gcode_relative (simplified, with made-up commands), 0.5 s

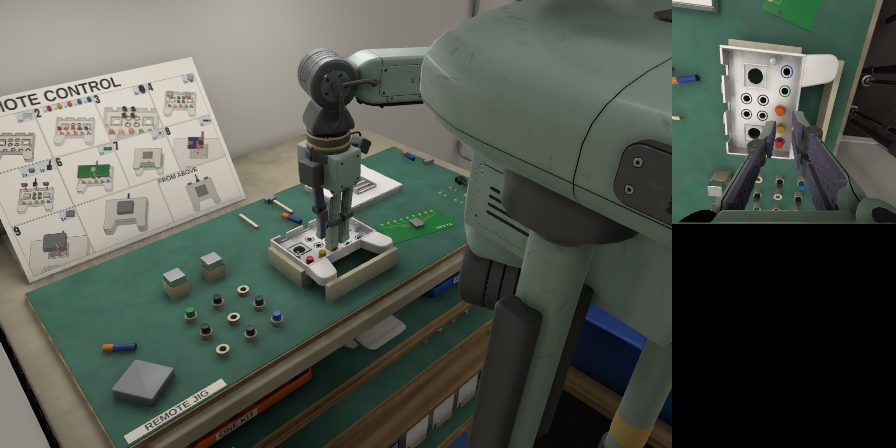R 535 62 85, 1 0 -100, -97 -25 -1, 20. Base. Camera -83 432 551, 72 -44 -53, -53 -85 -1

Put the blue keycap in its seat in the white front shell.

G91 G1 X-56.6 Y101.6 Z-7.4 A0.1 B0.1 C28.6 S20.0
